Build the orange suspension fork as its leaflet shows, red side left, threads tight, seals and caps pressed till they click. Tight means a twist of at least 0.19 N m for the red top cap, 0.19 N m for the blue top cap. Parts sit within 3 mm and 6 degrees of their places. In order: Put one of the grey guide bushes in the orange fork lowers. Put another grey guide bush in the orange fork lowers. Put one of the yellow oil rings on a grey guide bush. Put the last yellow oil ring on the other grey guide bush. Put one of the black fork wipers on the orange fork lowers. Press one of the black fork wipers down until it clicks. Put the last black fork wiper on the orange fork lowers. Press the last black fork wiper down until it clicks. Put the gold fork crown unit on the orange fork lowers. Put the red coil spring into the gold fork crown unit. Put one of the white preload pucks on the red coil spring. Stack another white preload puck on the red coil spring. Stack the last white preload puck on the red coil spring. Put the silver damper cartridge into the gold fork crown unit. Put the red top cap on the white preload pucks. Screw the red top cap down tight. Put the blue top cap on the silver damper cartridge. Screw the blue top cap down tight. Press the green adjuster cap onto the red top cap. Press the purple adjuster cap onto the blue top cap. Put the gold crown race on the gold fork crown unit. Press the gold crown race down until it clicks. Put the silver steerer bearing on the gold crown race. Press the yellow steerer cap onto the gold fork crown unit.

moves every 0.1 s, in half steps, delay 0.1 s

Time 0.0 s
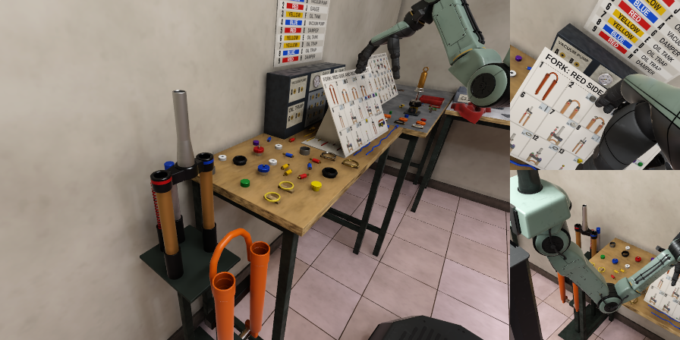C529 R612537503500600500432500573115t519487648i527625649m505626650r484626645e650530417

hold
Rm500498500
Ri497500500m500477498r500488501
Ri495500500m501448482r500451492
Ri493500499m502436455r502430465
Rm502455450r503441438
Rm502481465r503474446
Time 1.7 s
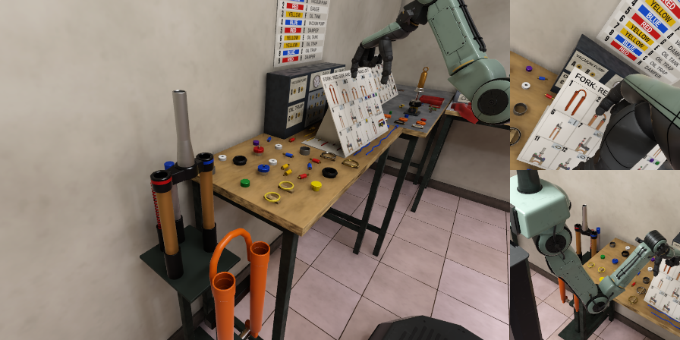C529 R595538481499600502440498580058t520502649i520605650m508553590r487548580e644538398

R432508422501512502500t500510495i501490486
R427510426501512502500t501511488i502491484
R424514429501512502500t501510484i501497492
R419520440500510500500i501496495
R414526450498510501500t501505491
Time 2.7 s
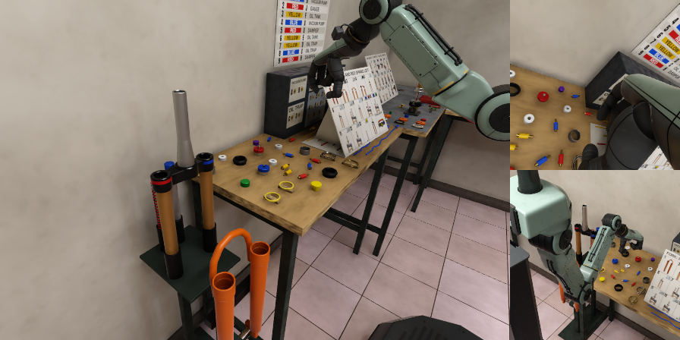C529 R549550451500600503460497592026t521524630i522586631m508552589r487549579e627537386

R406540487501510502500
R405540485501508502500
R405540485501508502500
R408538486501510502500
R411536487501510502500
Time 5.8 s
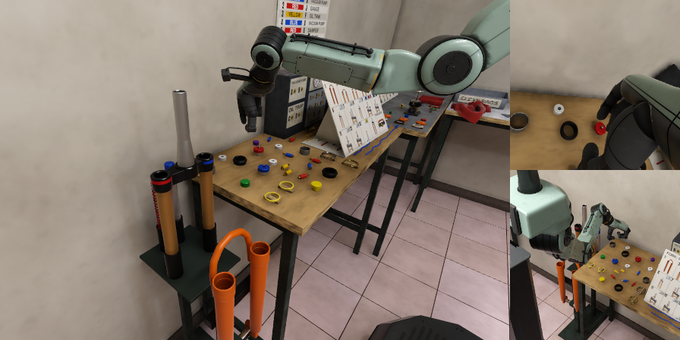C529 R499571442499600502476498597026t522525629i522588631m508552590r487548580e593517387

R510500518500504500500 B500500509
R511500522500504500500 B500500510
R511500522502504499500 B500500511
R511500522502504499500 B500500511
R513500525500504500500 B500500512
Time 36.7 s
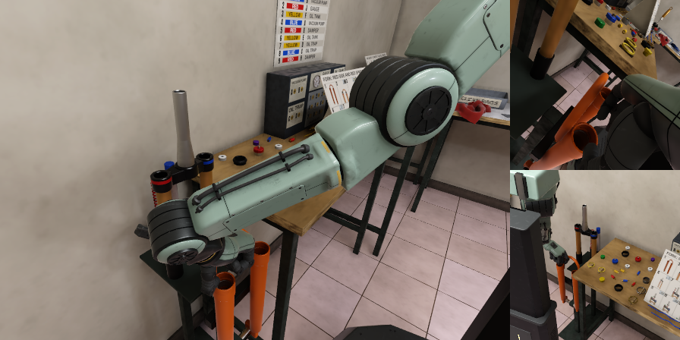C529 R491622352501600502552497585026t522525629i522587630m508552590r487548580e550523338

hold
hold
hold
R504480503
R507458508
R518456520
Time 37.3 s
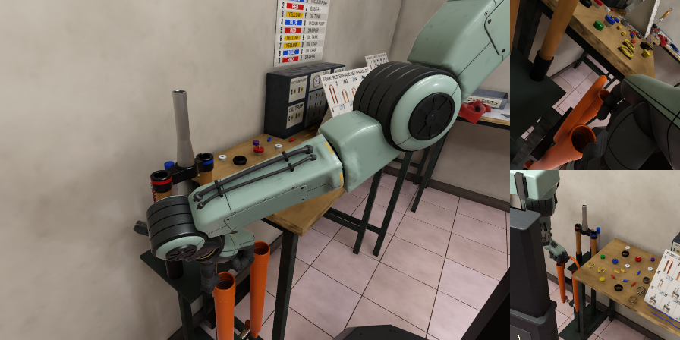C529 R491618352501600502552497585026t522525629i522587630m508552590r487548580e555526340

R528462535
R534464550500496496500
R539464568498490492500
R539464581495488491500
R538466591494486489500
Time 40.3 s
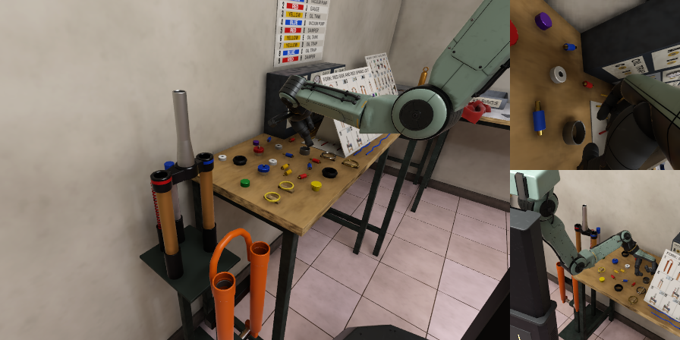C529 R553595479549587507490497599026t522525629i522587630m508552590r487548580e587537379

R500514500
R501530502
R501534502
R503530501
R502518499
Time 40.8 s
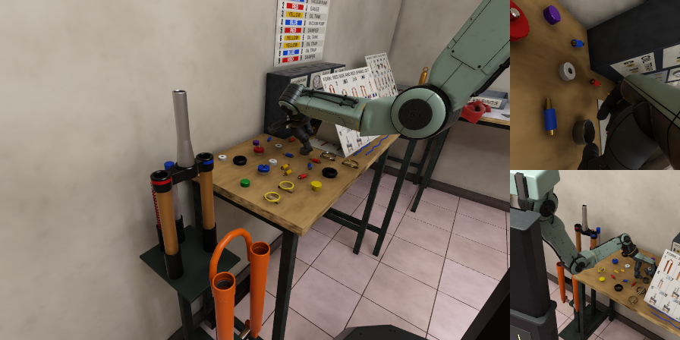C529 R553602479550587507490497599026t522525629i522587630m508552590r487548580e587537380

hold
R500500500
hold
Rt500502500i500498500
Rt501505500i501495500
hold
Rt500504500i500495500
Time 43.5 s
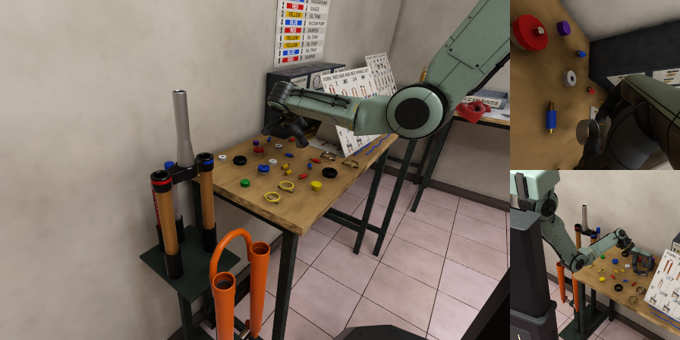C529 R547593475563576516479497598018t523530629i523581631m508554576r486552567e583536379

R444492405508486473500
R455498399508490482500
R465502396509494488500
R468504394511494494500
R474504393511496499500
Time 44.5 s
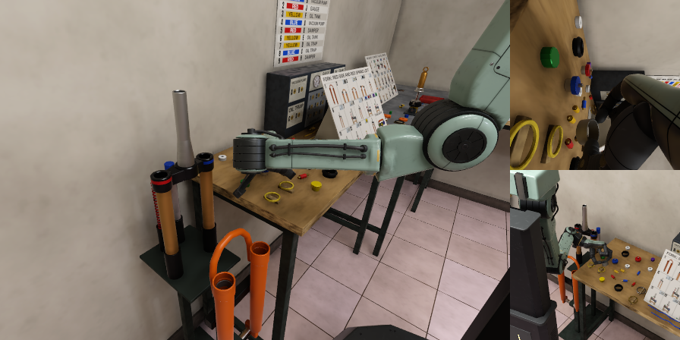C529 R528591416567561542463479590018t523530629i523581631m508554576r486552567e587541355

R490492392504496520500
R488492393502496521500
R481496397497496524500
R474508401489496526500
R461528414483498523500
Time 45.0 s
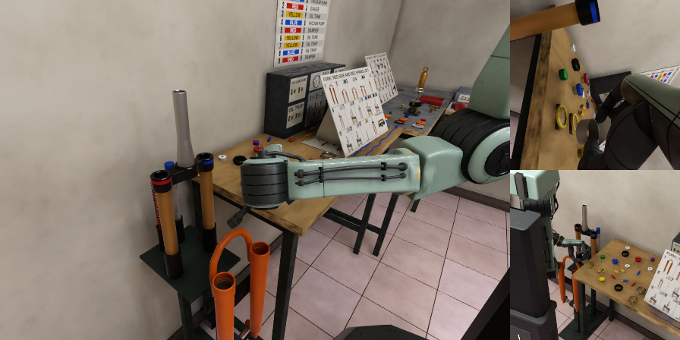C529 R522590387549574546464469588018t523530629i523581631m508554576r486552567e592542349

R451550435476502515500
R452574462473506508500
R460590485470510503500
R478586501473512501500
R493572508479512500500
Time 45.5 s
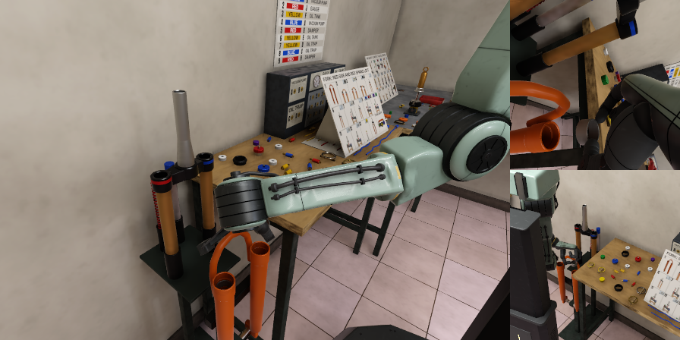C529 R511608376546585528470486594018t523531629i523581631m508554576r486552567e581539346

R503556510483510498500
R505542509486508499500
R503524505
hold
hold
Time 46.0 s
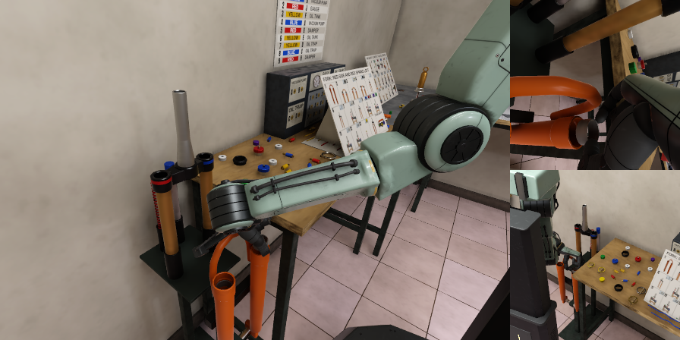C529 R512620378548586514477497597018t523531629i523581631m508554576r486552567e574537348

R502500499
hold
hold
hold
R500500500500502500500
hold
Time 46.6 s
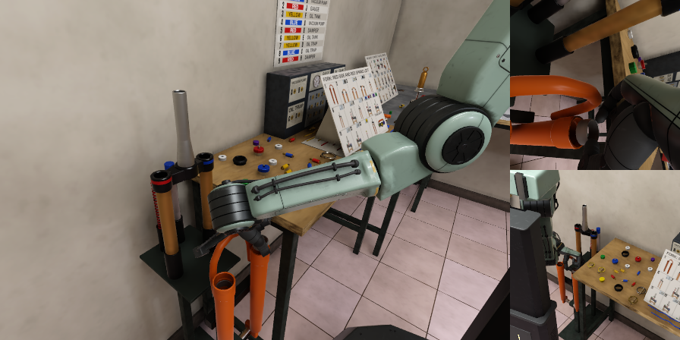C529 R512620378548586514477497597018t523531629i523581631m508554576r486552567e574537348

R500498500
hold
hold
R500506500
R498514501
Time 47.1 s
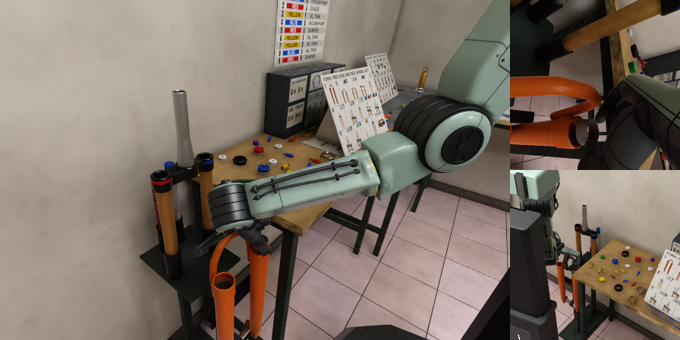C529 R512620378548586514477497597018t523531629i523581631m508554576r486552567e574537348

R498518501
R500518500
R500516500
R500514500
R500510500
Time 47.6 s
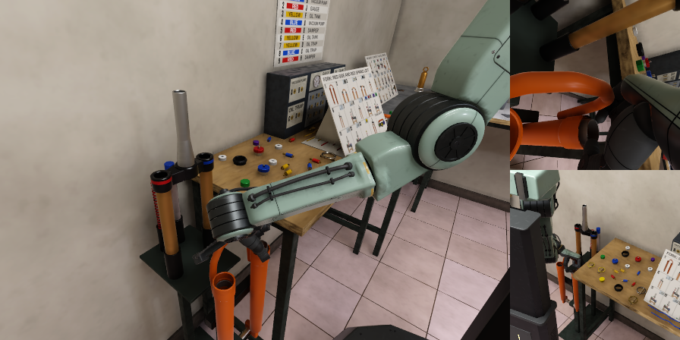C529 R512626378548586514477497597018t523531629i523581631m508554576r486552567e571535348

R500506500
R500502500
hold
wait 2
Rt500504499i501495498
Rt501500500i500499500
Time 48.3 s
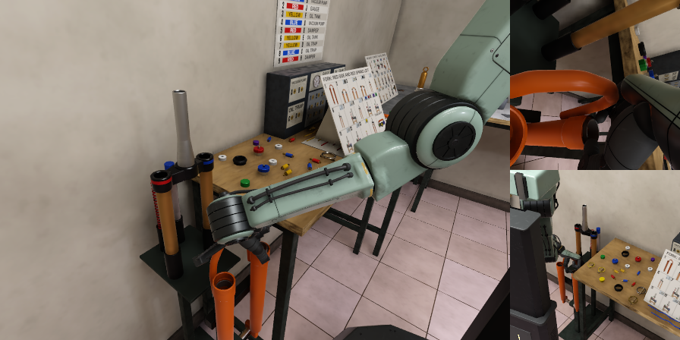C529 R511626378548586514477497597018t523531629i523581631m508554576r486552567e570535348

Rt500499500i500501500
hold
Rt500498500i500502500
Rt499496500i499505500m500499506r500498505
Rt499496500i499506500m500498509r500496508
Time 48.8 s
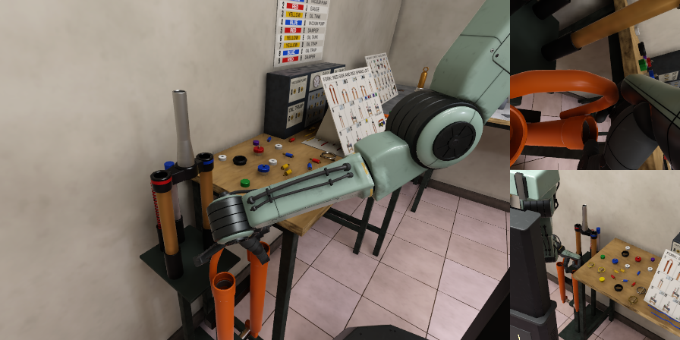C529 R511626378548586514477497597020t523529629i523582631m508554576r486552567e570535348

Rm500498509r500497508
Rm500500507r500499506
Rm500500505r500500504
Rr500500503
Rm500500502
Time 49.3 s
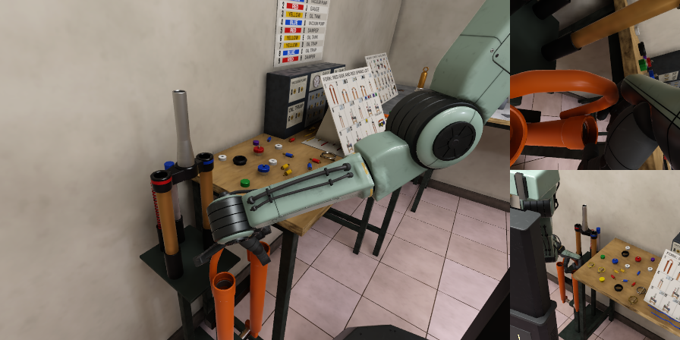C529 R512626378548586514477497597025t522525629i522588631m508552589r487548579e570535348

R500496500r500500501
R500492500
R500482500
R500468500
R500470500
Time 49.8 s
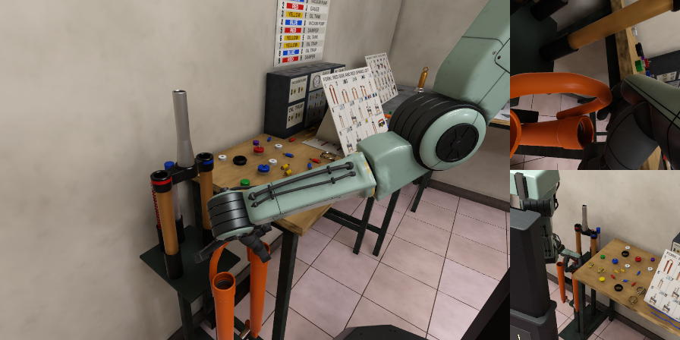C529 R511622378548587514477497597026t522525629i522588631m508553590r487548579e573536348

hold
hold
hold
hold
hold
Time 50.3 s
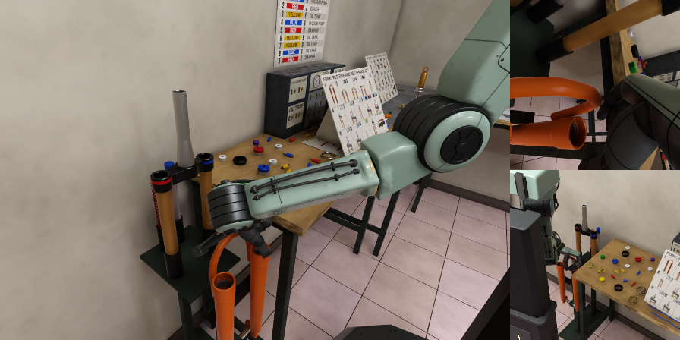C529 R511620378548586514477497597026t522525629i522588631m508553590r487548579e574537348

hold
hold
R500482500t500498500i500502500
R497464499499500503500
R489444497498506508500
R487432500497512515500
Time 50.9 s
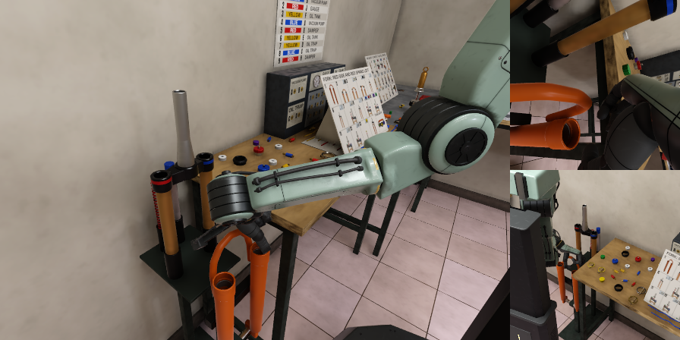C529 R510613377546588512479497598028t522523629i522589631m508553590r487548579e577538349

R496436518497518524500
R511444537496524531500
R526454556496526534500
R540464574499528537500
R545476583502528538500
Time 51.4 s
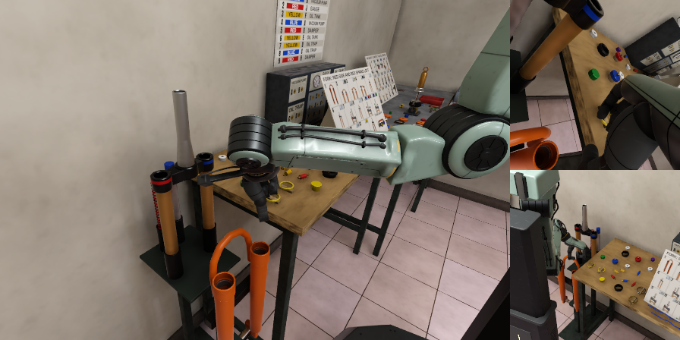C529 R512599386522597503498497600029t522523629i522589631m508553590r487548579e588541352

R538490579503524535500
R527500558504518525500
R513502529
hold
hold
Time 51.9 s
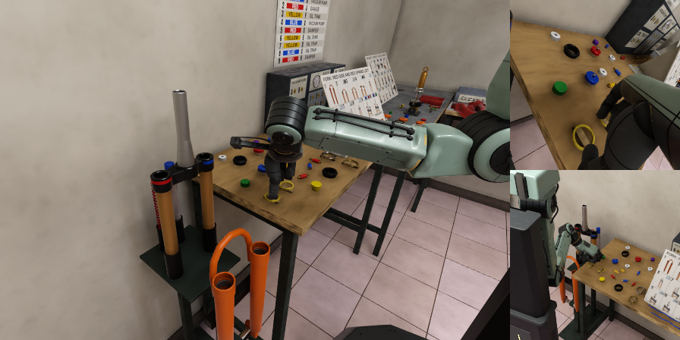C529 R519597401501600503515497599029t522523629i522589631m508553590r487548579e603543353

hold
R500514500
R501530502
R501536502
R501532502
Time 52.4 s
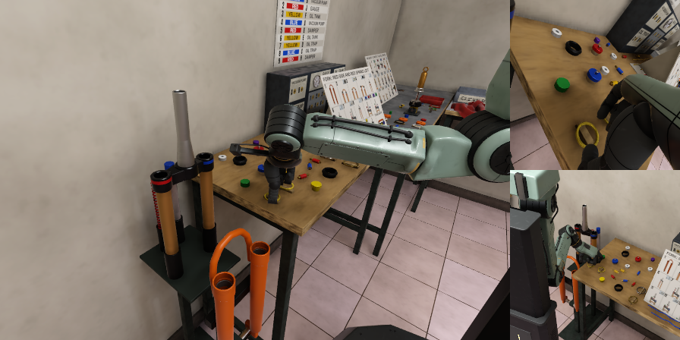C529 R519602401501600503515497599029t522523629i522589631m508553590r487548579e602543353

R500518500
hold
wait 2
Rt501502499i500499499
Rt500506500i500496500
Ri500495500
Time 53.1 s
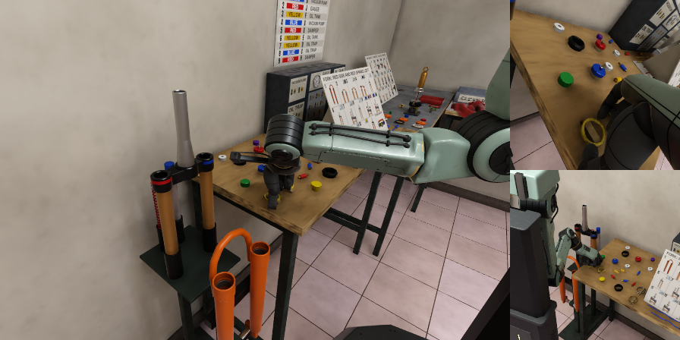C529 R519605401501600503515497599026t522526629i522588630m508553590r487548579e602543353

Rt500504500i500495500
Rt500502500i500495500
Ri501495500
Rt500499499i500498499
Rt501501498i501497498m500500498r500500498
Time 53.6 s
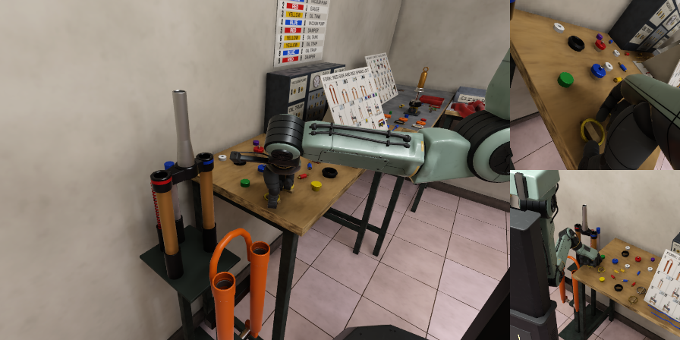C529 R519605401501600503515497599020t522528629i523583631m508553590r487548579e602543353

Rt501505498i501496498m500500496r500500496
hold
Rt500506499i501493498m500500496r500500496
R500498500m500500496r500500497
R500492500t500506498m500500496r500500497
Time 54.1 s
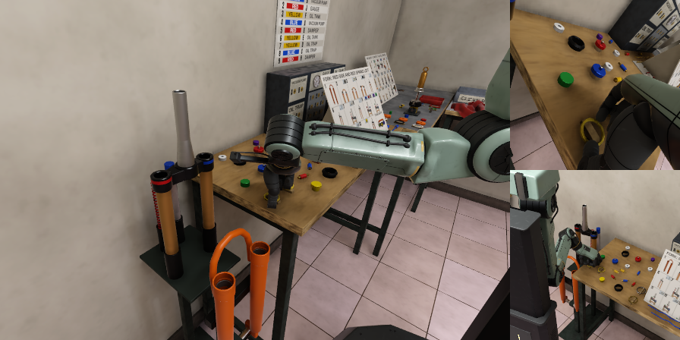C529 R519605401501600503515497599020t522528629i523583631m508553584r487548574e602543353

R500482500m500500496r500501497
R500478500
R500484500m500500496r500501497
hold
R500500500m500501497r500501497
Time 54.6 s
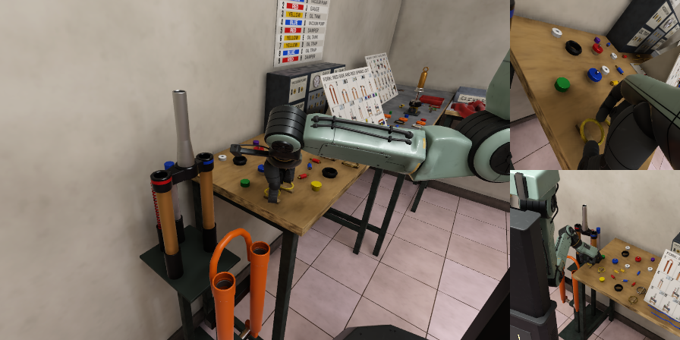C529 R519601401501600503515497599020t522528629i523583631m508553578r487550570e603543353

hold
R498498496500502500500
R488490470500506500500r500501499
R475484441500512500500
R464492420500516500500
R457506407500518500500
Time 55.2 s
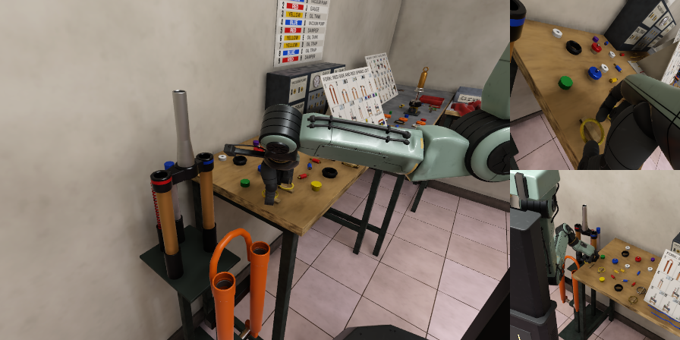C529 R515599393501600504522496598021t522528629i523583631m508554576r486551567e596543352

R455514404497518499500
R453516405497518499500
R451518408497520499500
R450520411497520499500
R450520420497518499500
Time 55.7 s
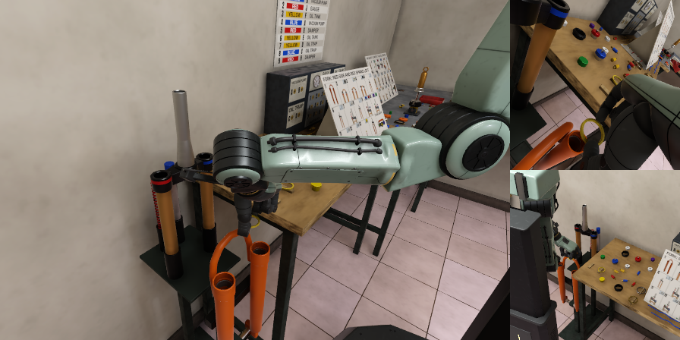C529 R502603367501600504539496592021t522528629i523583631m508554576r486551567e575537346

R451522431497518499500
R459526445498516501500
R472534465498512501500
R483534482
R493518492498502501500
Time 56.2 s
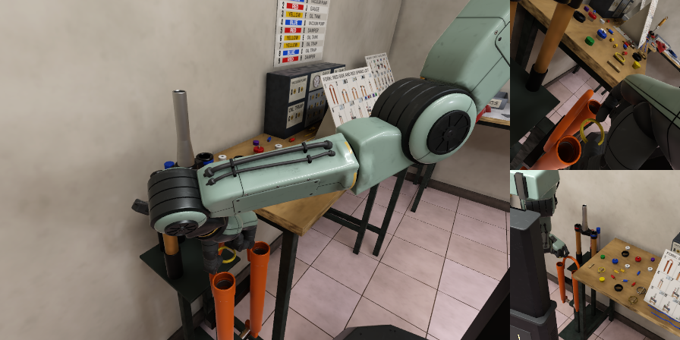C529 R491611352502600504552496586021t522528629i523583631m508554576r486551567e557527339

hold
R501498502498500501500
hold
hold
R500504500
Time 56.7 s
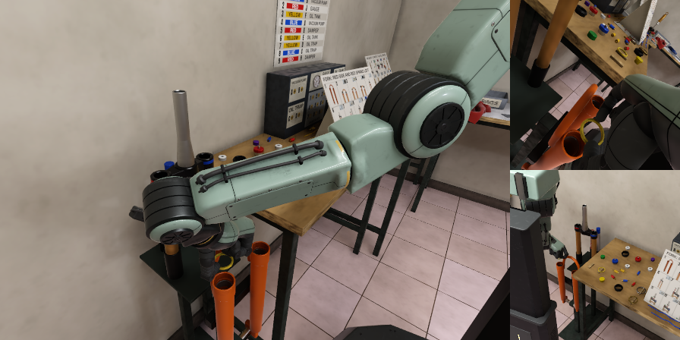C529 R491612352501600503552497585021t522528629i523583631m508554576r486551567e557527339

R500516500e500516500
R500532500e500534500
R500544500e497540499
R500546500e496538500
R500542500e497538499
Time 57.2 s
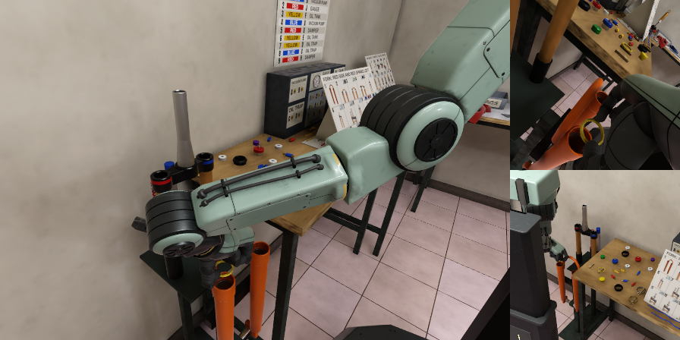C529 R491621352502600503552497585021t522528629i523583631m508554576r486551567e556535339

R500530500e503542501
Re505528502
R500502500
hold
hold
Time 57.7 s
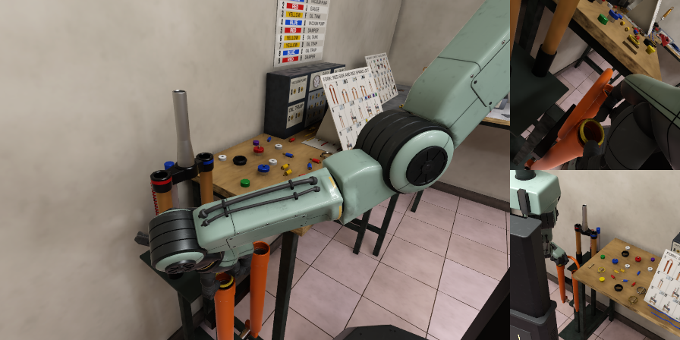C529 R491625352501600503552497585021t522528629i523583631m508554576r486551567e556541339

R500500500
hold
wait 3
R500504500
R500506500
hold
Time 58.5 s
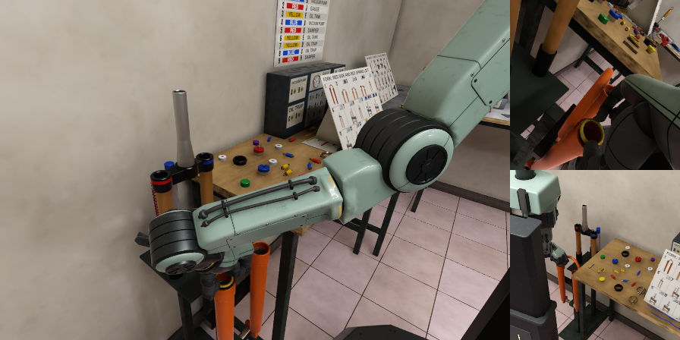C529 R491626352502600503552497585021t522528629i523583631m508554576r486551567e556540339

hold
R500502500
R500506500
hold
hold
